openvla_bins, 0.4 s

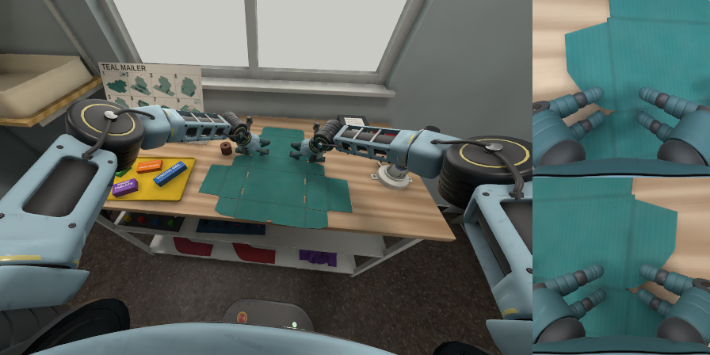R 154 -90 728, -13 14 98, 98 15 11, 39, tips 19 -27 112, 19 28 112, -19 28 113, -19 -28 112. L -41 -113 747, 27 18 94, 95 9 -29, 39, tips 19 27 112, 19 -28 112, -19 -29 113, -19 28 112. Base. Head 6 50. Camera 519, 0 -63 -77

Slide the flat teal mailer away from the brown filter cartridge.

134 149 112 128 121 122 88 128 128 128 128 128 128 128 128 128 128 128 128 134 154 107 129 122 120 88 128 128 128 128 128 128 128 129 128 128 128 128 128 128 128 128 128
